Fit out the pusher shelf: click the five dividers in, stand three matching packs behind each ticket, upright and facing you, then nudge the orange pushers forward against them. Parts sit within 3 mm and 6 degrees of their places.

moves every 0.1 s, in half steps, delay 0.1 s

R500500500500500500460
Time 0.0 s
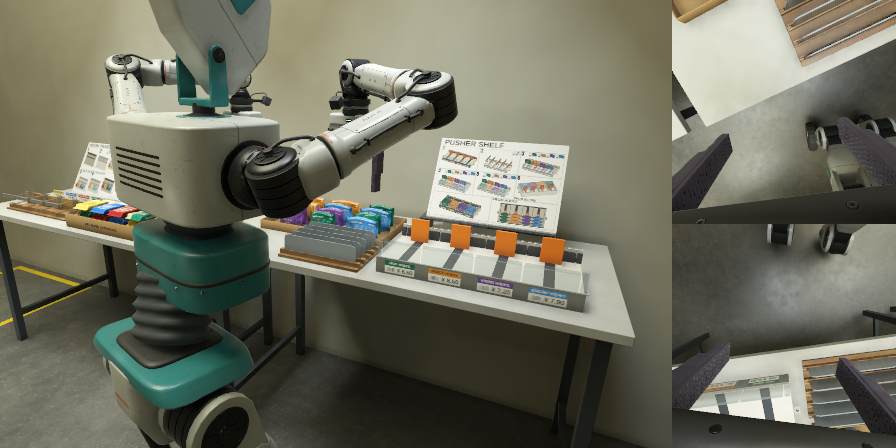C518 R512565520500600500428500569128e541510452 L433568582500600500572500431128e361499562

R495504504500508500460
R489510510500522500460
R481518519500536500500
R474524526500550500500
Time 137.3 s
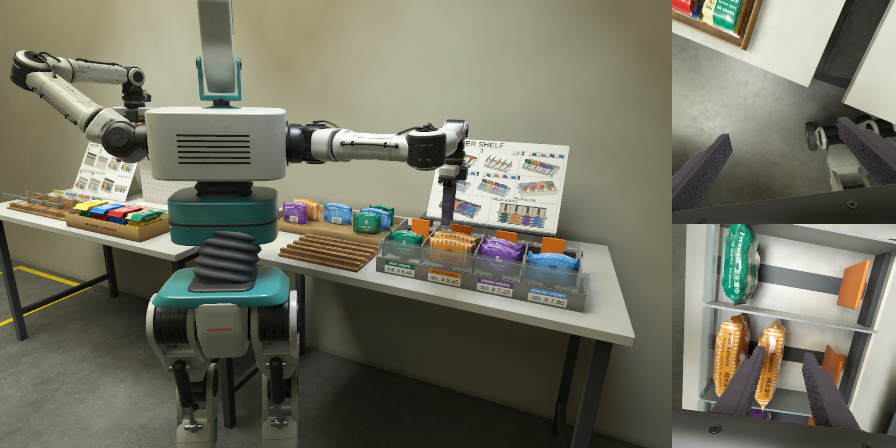C518 R584601567501600500543499590046e552537498 L340568620500600500600500506128e305499554

R432504597500490500500e536500567
R432504597500492500500e535500576
R433504600502492501500e534508582
R433504600502492501500
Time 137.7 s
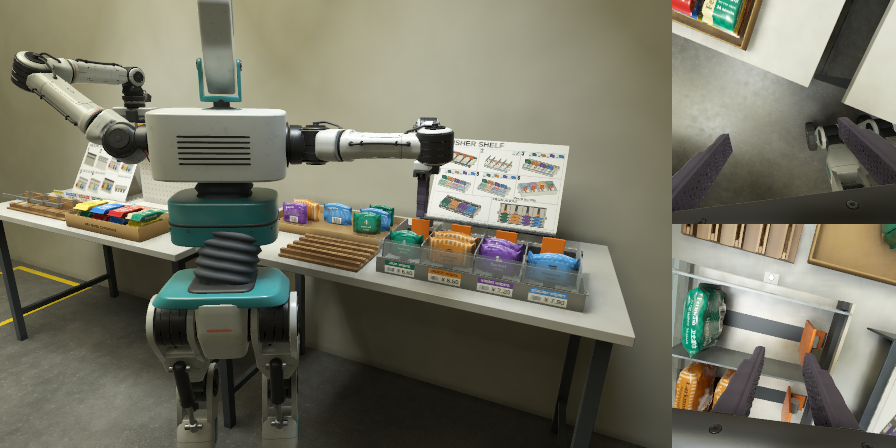C518 R569601588501600499537500593046e560538514 L340568620500600500600500506128e305500554

R434504598502492501500
R434504598500492500500
R433504600502490501500
R433504600502490501500
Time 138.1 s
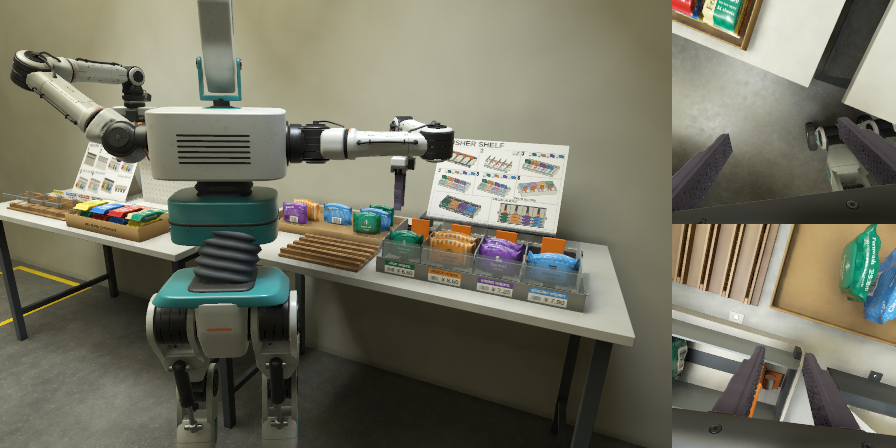C518 R554602610501600499531500595046e565539536 L340568620500600500600500506128e305499554

R434504598502492501500
R436506595502492501500
R441508588501492498500
R458518563
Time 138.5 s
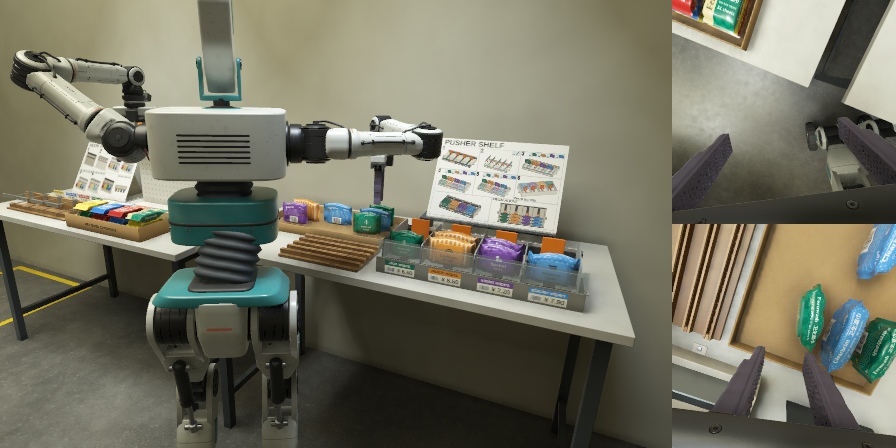C518 R540603631500600499524501597046e563542560 L340568621500600500600500506128e305499554

R476528535502498501500e490504531
R493520512e497498508
hold
R500500500
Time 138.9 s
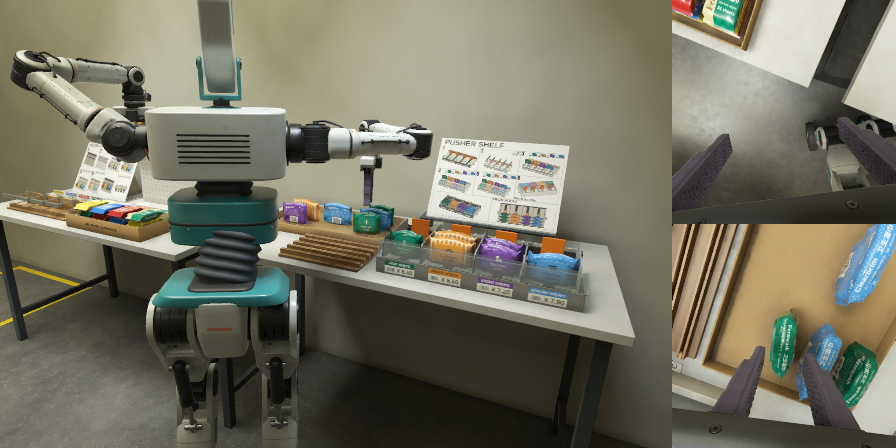C518 R533607640500600499522501598046e560543571 L340568621500600500600500506128e305499554

hold
R500504500
R500522500
R500544500
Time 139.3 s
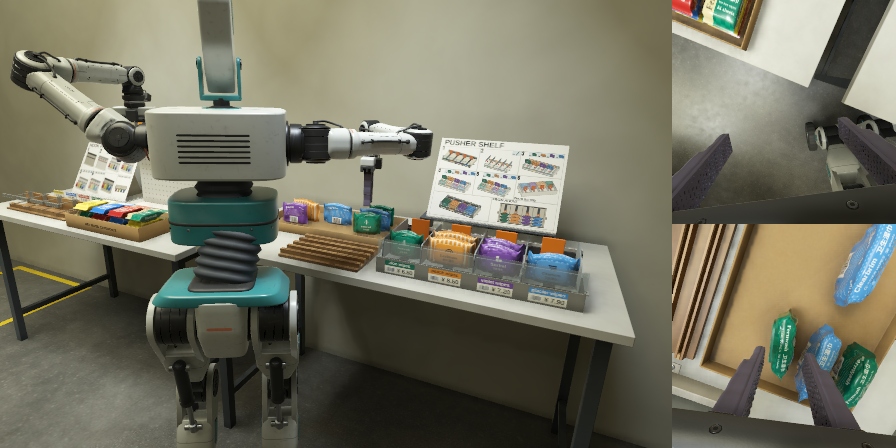C518 R533608640500600500522500598046e560543570 L340568620500600500600500506128e305499554

R500556500
R500558500
R500552500
R500542500
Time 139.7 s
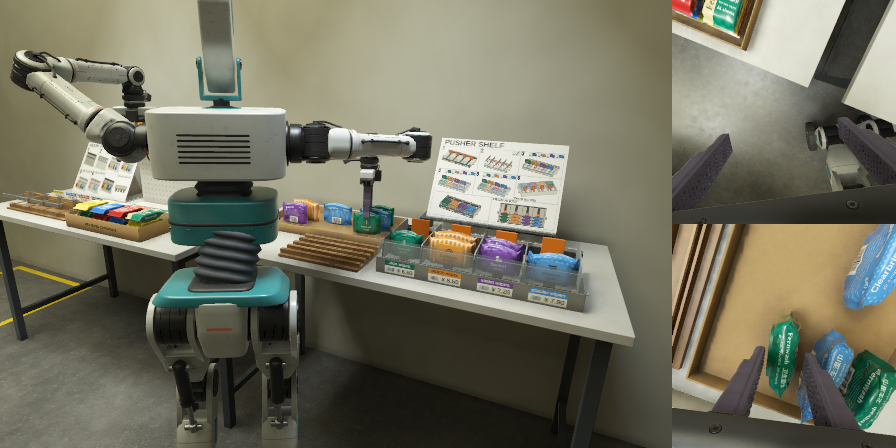C518 R533619640500600500522500598046e560546571 L340568621500600500600500506128e305499554

R503524499
R503508499
R500500500
hold
hold
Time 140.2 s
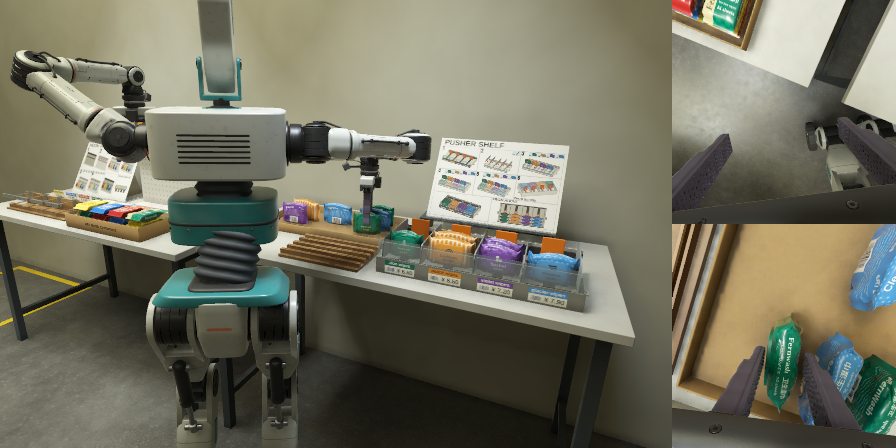C518 R533625640500600500522500598046e560547571 L340568621500600500600500506128e305499554

hold
R500500500500500500492
hold
hold
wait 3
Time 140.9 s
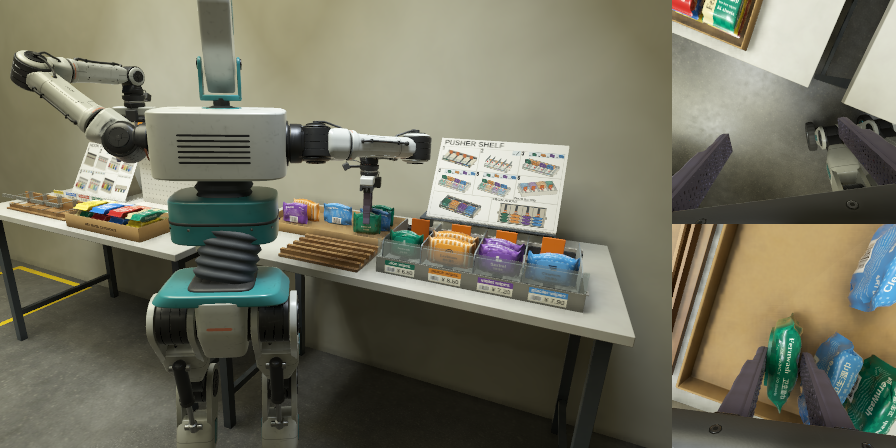C518 R533625640500600500522500598040e560547571 L340568621500600500600500506128e305499554

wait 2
R500472500
R500442500
R500412500
R499390497
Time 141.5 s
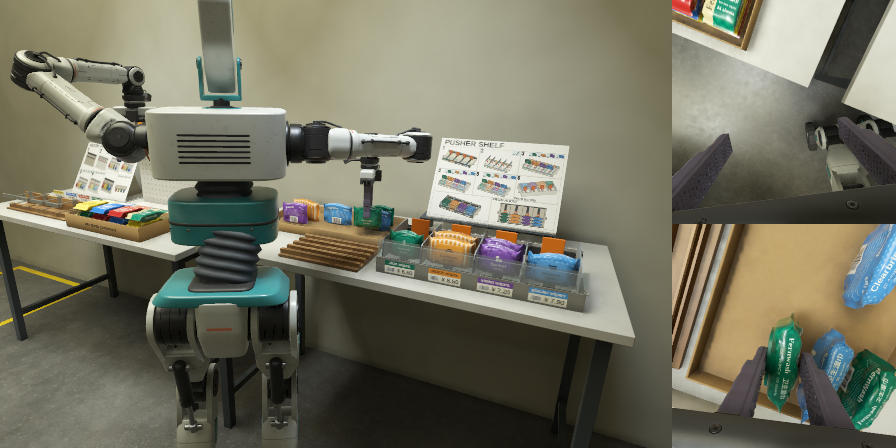C518 R533616640500600500522500598040e560546570 L340568621500600500600500506128e305499554

R505384489500502500500
R511394471
R525430438500506500500
R538468406500510500500
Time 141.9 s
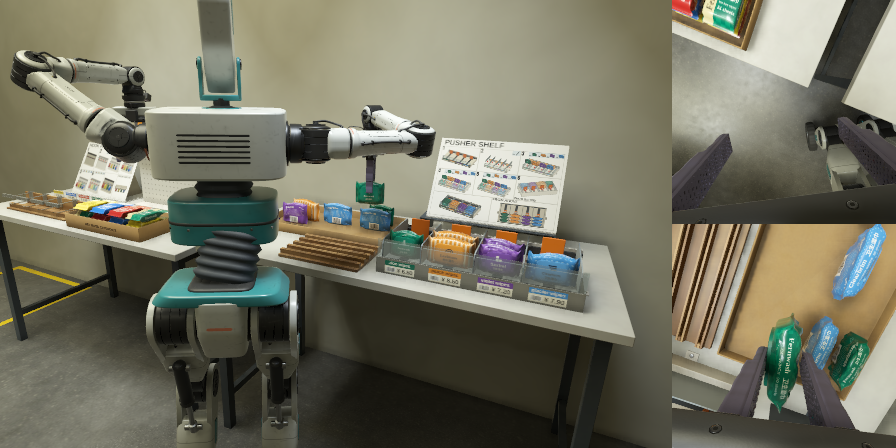C518 R535593636500600501523500597040e561542568 L340568621500600500600500506128e305499554

R545490389500512500500
R547496388498512499500
R545498387497512501500e502500379
R545498387499510502500e492506377
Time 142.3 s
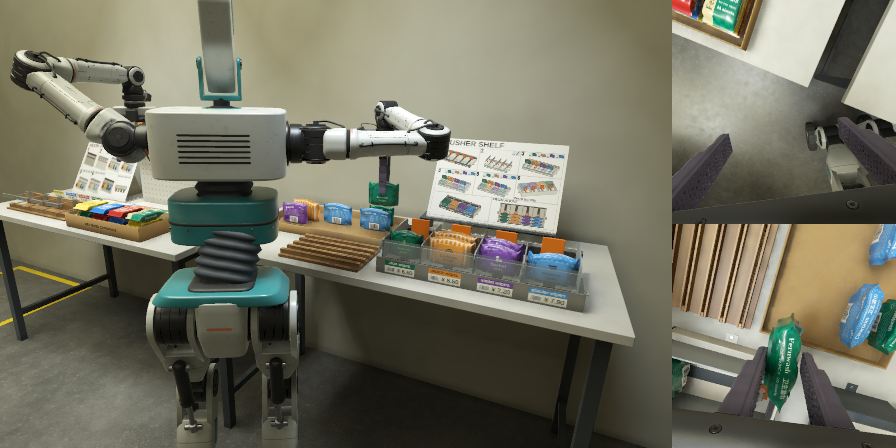C518 R545590612501600501532499595040e566539545 L340568620500600500600500506128e305499554

R545498387499510502500e481510380
R544498388497512501500e467488378
R543498390498512499500e454464384
R542496399498510499500
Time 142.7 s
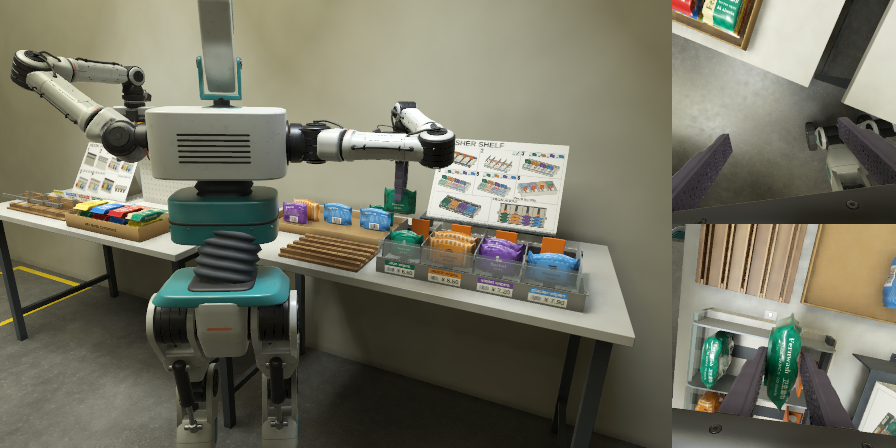C518 R555590587500600501540499592040e561540517 L340567621500600500600500506128e305499554

R533494421498508499500
R523496448500506500500
R510500473
R503500492
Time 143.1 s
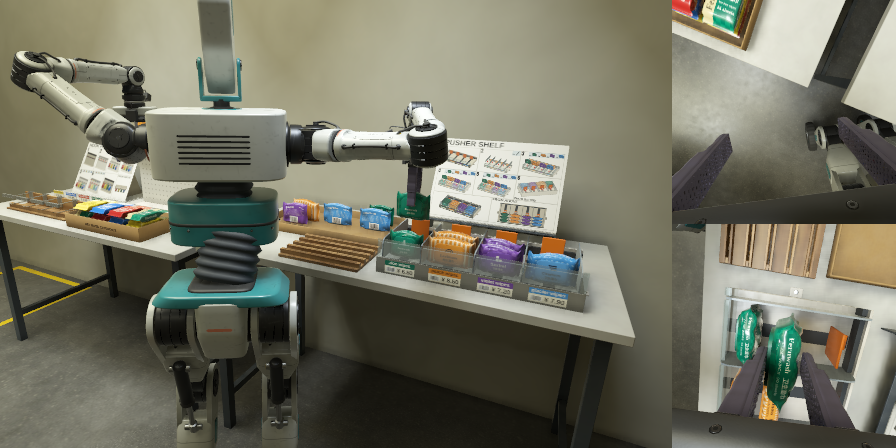C518 R561589572500600501545499589040e552536499 L340568621500600500600500506128e305499554

hold
hold
R500524500
R500552500
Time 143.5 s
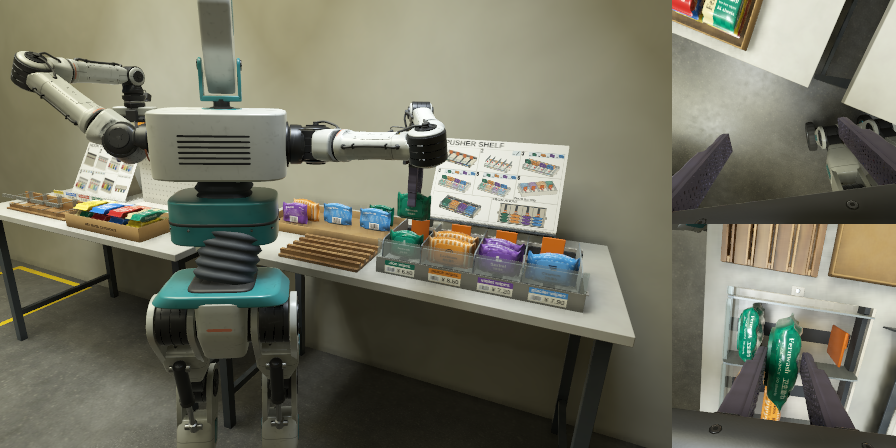C518 R561590572500600501545499589040e551536498 L340568621500600500600500506128e305499554

R501568498498500499500
R501574498e499510497
R500570500
R499560502
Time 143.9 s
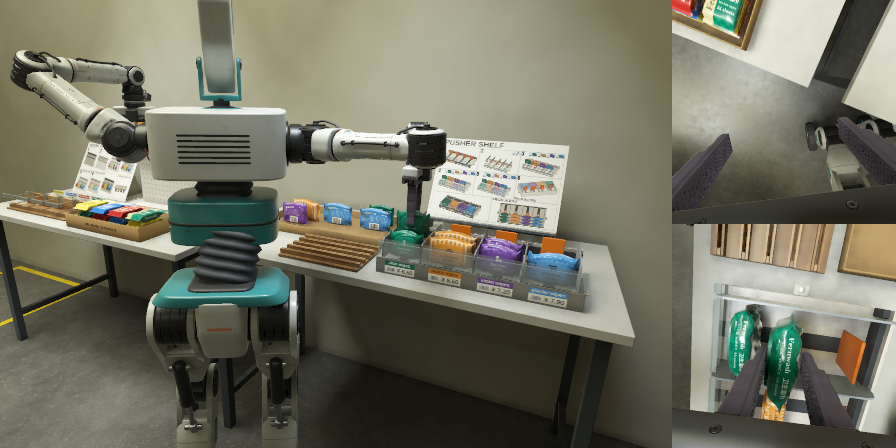C518 R562605571501600500545500589040e551537497 L340567621500600500600500506128e305499554

R500550500
R500538500
R500520500
R500506500
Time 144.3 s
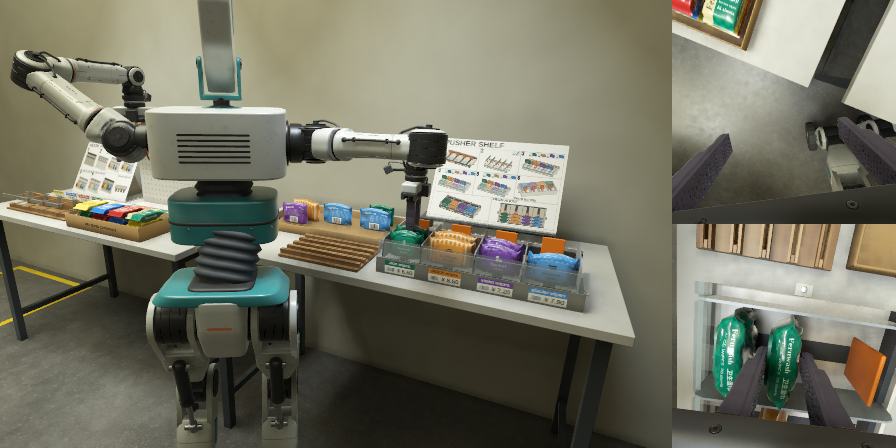C518 R562616572501600500545500589040e552537498 L340568621500600500600500506128e305499554

hold
hold
R500502500500500500506
hold
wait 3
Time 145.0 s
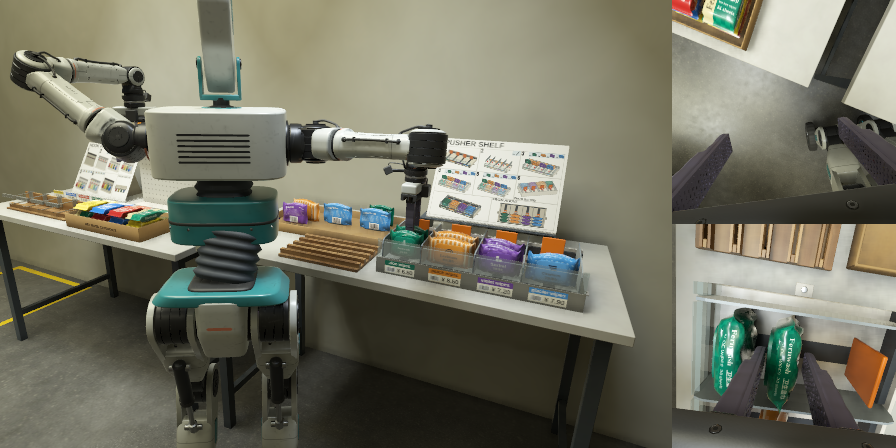C518 R562616572501600500545500589046e552537498 L340568620500600500600500506128e305499554

hold
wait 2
R500472500e498504499
R498446503e498502496
R481430519e509500512
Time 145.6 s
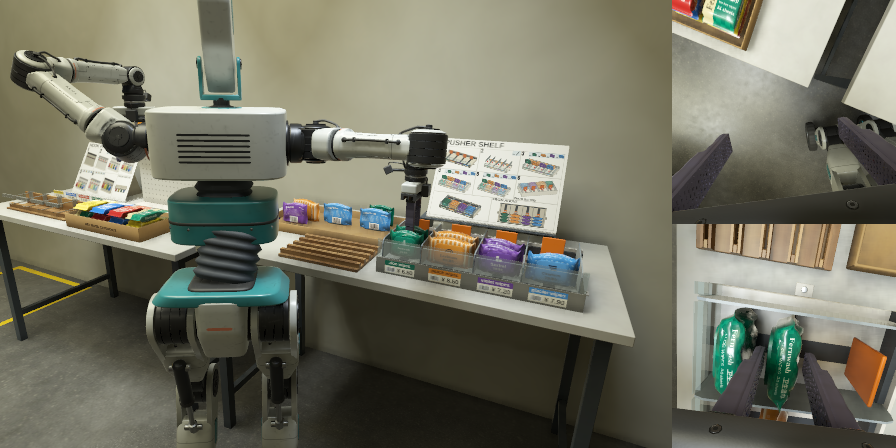C518 R562614572501600500545500589046e551538498 L340568621500600500600500506128e305499554

R461430539
R440458566
R424490580499500502500
R417502587
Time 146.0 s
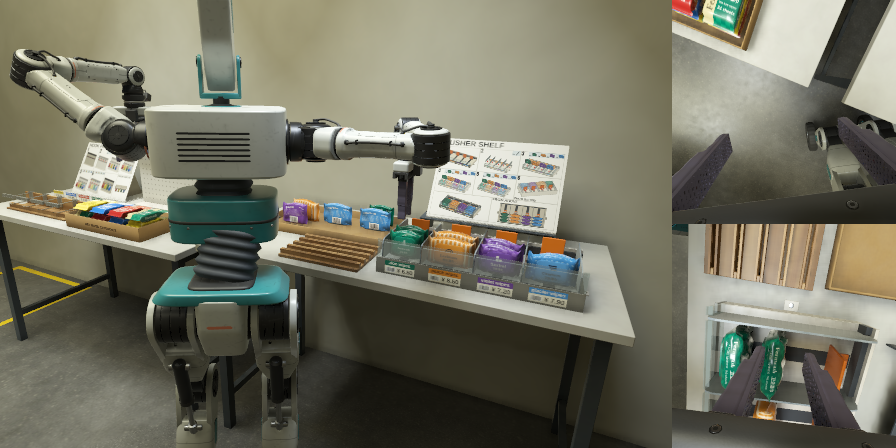C518 R556601578501600500545499589046e556537505 L340568620500600500600500506128e305498554

R419504588e540510614
R417504587e530516625
R418502586
R419500588
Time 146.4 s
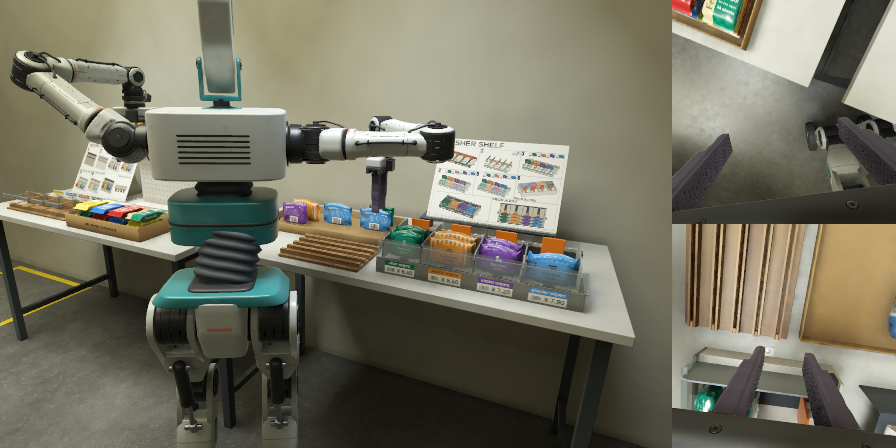C518 R535601599501600499545501589046e565539531 L340568620500600500600500506128e305499554

R419504588
R419504588
R418504586
R418502586
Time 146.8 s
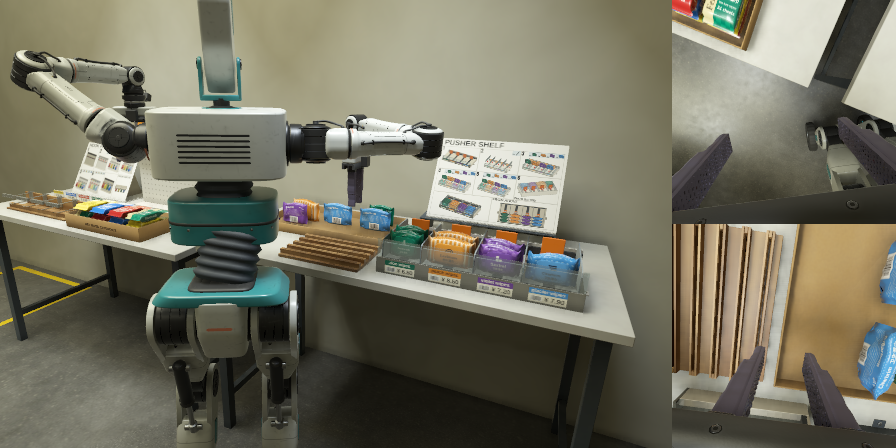C518 R518602618500600499545501589046e563542560 L340568621500600500600500506128e305499554

R417502587e451506613
R417502587
R419502588
R420504587
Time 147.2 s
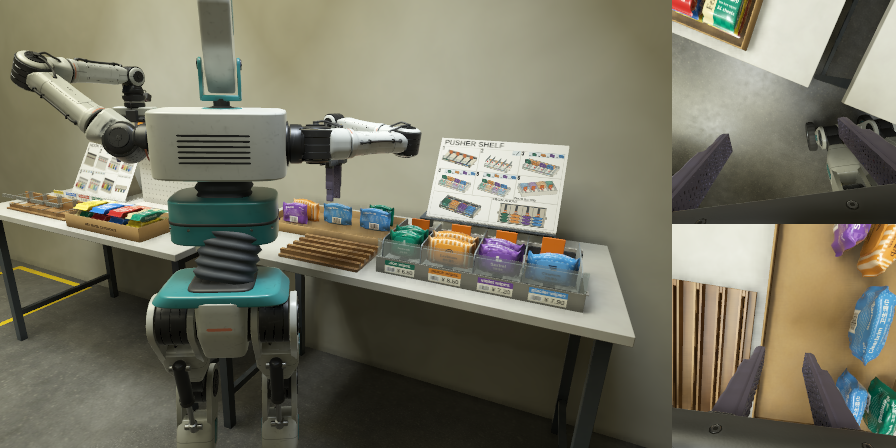C518 R499602637500600499545501589046e552544586 L340568621500600500600500506128e305499554

R419504588502502501500
R419502588
R420502587
R421504585
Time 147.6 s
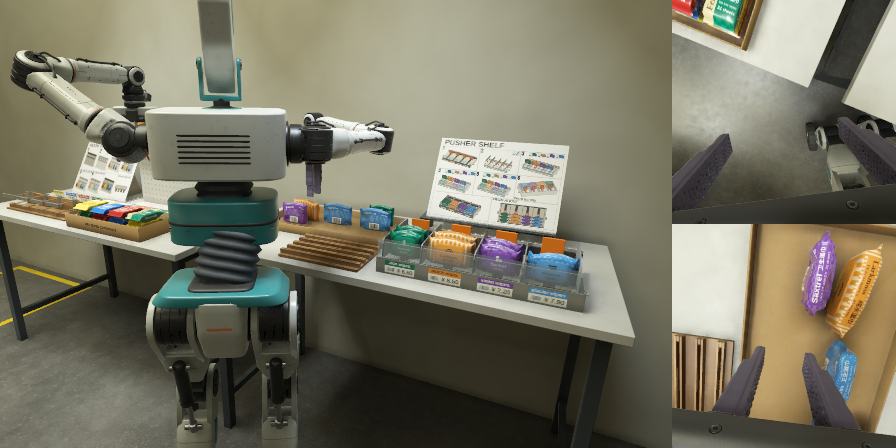C518 R481603656500600498546501589046e534545605 L340568621500600500600500506128e305499554

R427508579
R448520557
R474528534
R493520515
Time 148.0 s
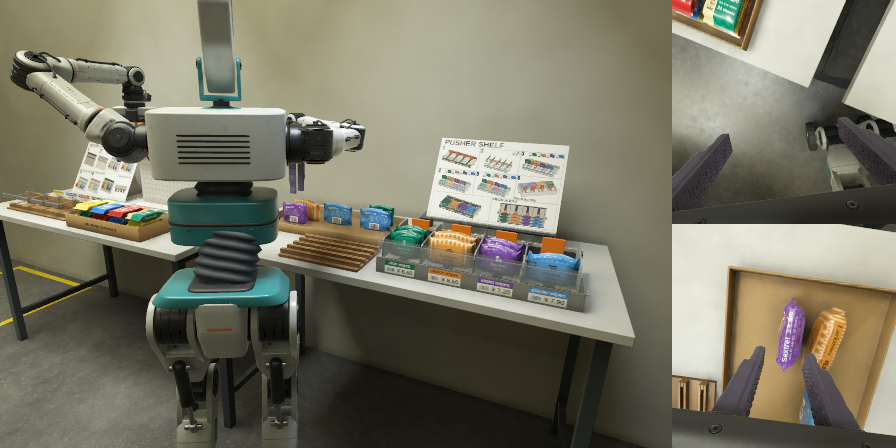C518 R466605672500600498546501589046e514545616 L340568621500600500600500506128e305499554

R500508504
hold
hold
R500522500
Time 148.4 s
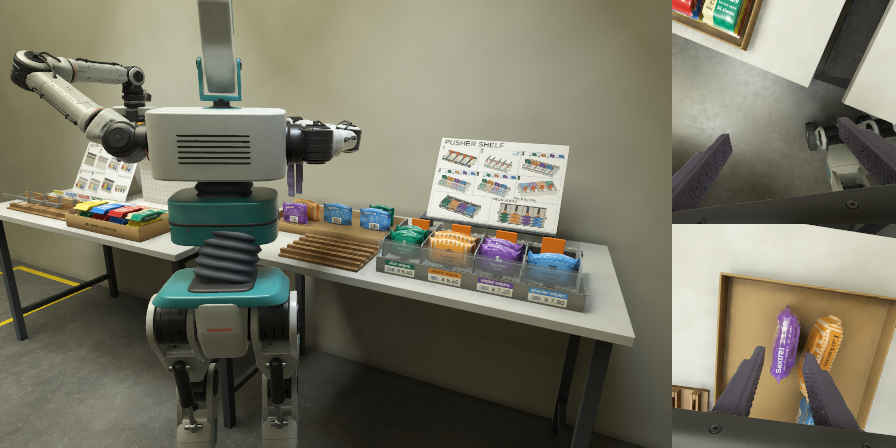C518 R465608674500600499546501589046e512546616 L340568621500600500600500506128e305499554

R500544500
R500556500
R500558500
R500552500
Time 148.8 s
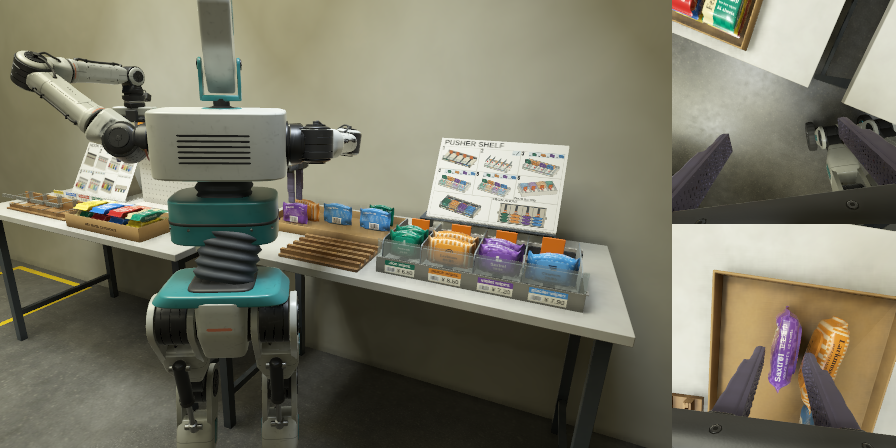C518 R465616674500600499546500589046e512549616 L340568621500600500600500506128e305499554

R500542500
R500524500
R500508500
hold
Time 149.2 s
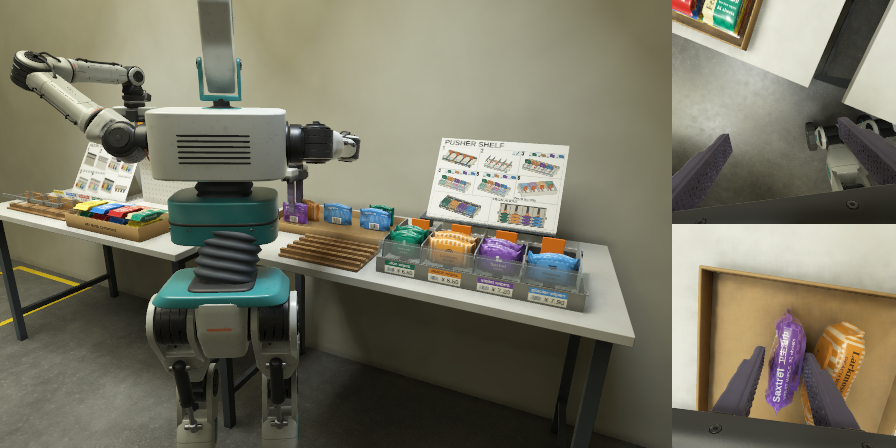C518 R465625674500600499546500589046e511553615 L340568621500600500600500506128e305499554

hold
R500500500500500500492
hold
hold
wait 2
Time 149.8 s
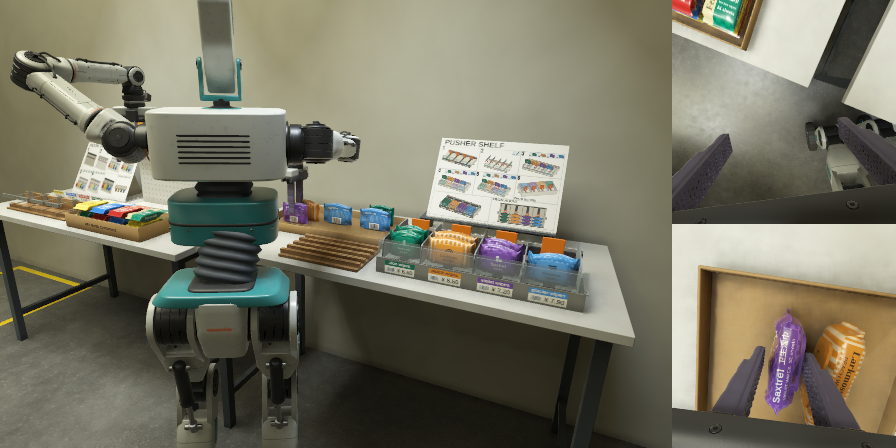C518 R465625674500600500546500589039e511554615 L340568621500600500600500506128e305499554

hold
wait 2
R500472500
R500440500
R499406502
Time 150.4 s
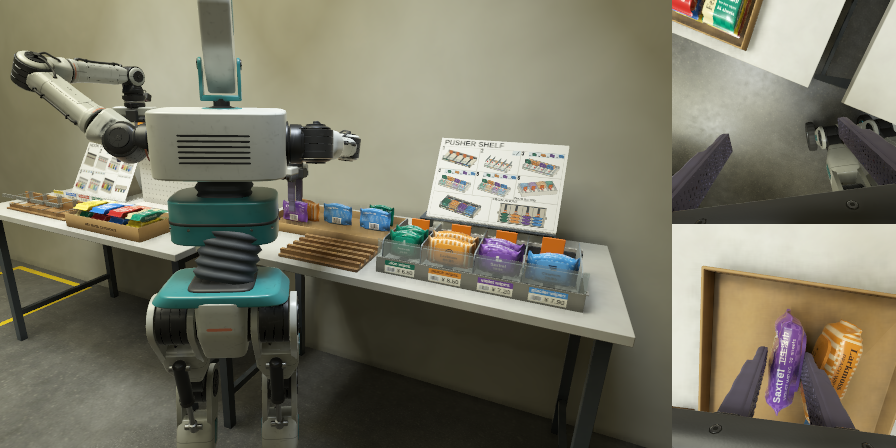C518 R465621674500600500546500589040e512553615 L340568621500600500600500506128e305499554

R501386498
R514382490500508500500
R532396475500518500500
R562434454500534500500
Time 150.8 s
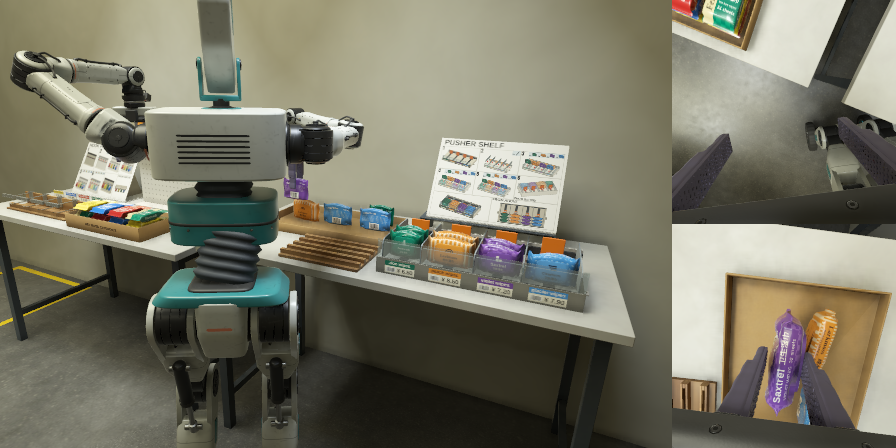C518 R467597672500600500550500587040e514542616 L340568621500600500600500506128e305499554

R588474435500548500500
R600494426500554500500
R601498424497556501500
R600500426497558501500
